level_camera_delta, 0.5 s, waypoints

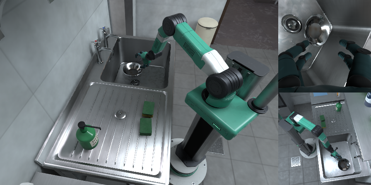R 21 906 1112, -39 73 56, -42 -68 60, 75, tips 19 -46 146, 18 45 146, -18 45 146, -18 -45 146. Camera 1139, 1 76 65, 100 -1 0

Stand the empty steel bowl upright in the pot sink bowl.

R505390500499501499501t500499500i500501500m500500500r500500500
